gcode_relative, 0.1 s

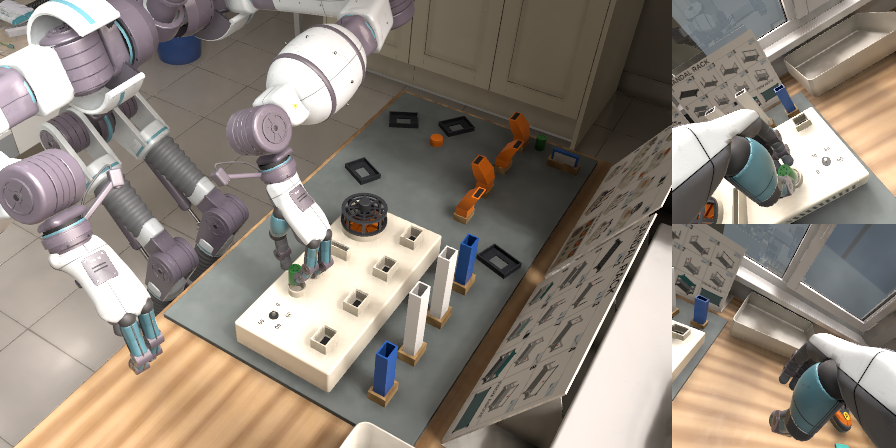R 641 -623 236, 0 0 -100, 97 -26 0, 45, tips 22 26 153, 30 90 155, 6 91 155. L 688 -297 133, -10 -7 -99, -99 1 10, 14, tips 22 -40 153, 34 -75 154, 9 -74 155. Base. Camera 1241 -1024 1077, -40 62 -68, 83 55 1

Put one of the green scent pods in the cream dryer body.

T1 G91 G1 X0.0 Y0.0 Z0.0 A0.0 B0.0 C0.0 S44.6
T2 G91 G1 X-0.1 Y-0.1 Z-0.5 A-0.7 B-1.5 C0.0 S0.0
